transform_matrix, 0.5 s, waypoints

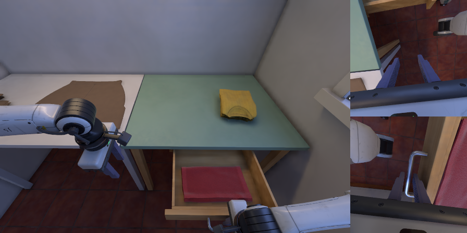R 219 -187 712, 5 1 -100, 100 4 5, 24. L 353 217 902, 5 0 -100, -100 -5 -5, 52. Base. Head 3 45. Camera 151 4 1361, 71 4 -71, 5 -100 0
right matrix: -0.044 0.998 0.047 0.219 0.999 0.044 0.006 -0.187 0.004 0.047 -0.999 0.712; gripper: 0.024
left matrix: 0.048 -0.998 0.051 0.353 -0.999 -0.048 -0.001 0.217 0.004 -0.051 -0.999 0.902; gripper: 0.052
base: 0.000 0.000 0.000
head: 0.052 0.787

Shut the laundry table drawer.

right matrix: -0.044 0.998 0.047 0.220 0.999 0.044 0.007 -0.188 0.005 0.047 -0.999 0.712; gripper: 0.000
left matrix: 0.048 -0.998 0.051 0.353 -0.999 -0.048 0.001 0.216 0.002 -0.051 -0.999 0.902
head: 0.053 0.788
